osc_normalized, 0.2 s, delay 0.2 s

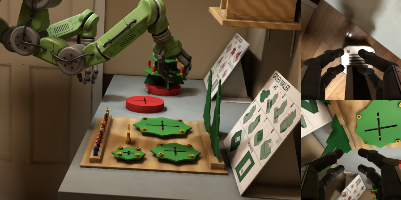R 469 -453 221, 52 3 -85, -58 75 -33, 28, tips 18 -22 147, 18 22 146, -18 22 146, -18 -22 146. L 387 100 88, 0 0 -100, 0 -100 0, 26, tips 18 21 146, 18 -21 147, -18 -21 147, -18 21 147. Base. Camera -507 -1801 578, 52 81 -26, 85 -53 6

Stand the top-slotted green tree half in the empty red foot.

[0.147, -0.171, -0.076, 0.130, 0.101, 0.164, 0.55, 0.000, 0.000, 0.000, 0.000, 0.000, 0.000, 0.000, 0.000, 0.000, 0.000, 0.000, 0.000, -0.025, 0.013, -0.002, 0.000, 0.000, 0.000, 0.58, 0.000, 0.000, 0.000, 0.000, 0.000, 0.000, 0.000, 0.000, 0.000, 0.000, 0.000, 0.000, 0.000, 0.000, 0.000]
